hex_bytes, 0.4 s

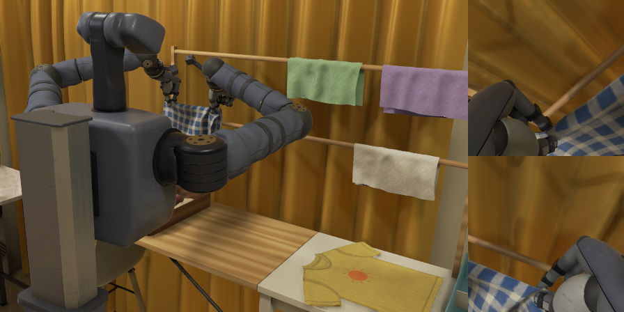R -55 279 1518, -24 89 39, 54 -21 82, 0, tips 14 38 124, 16 52 126, 7 45 63, -10 43 56, -22 42 51. L -212 281 1622, -2 97 26, -54 21 -81, 0, tips 13 -38 124, 18 -52 126, 7 -45 63, -10 -43 56, -22 -41 51. Base. Camera 680, 1 28 96, 100 -4 0

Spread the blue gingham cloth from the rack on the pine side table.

75D6EE83E7FA77B804FFF80080080080080080080080080080080080080080080088E9138677F28A37EEFFF800800800800800800800800800800800800800800800800800800
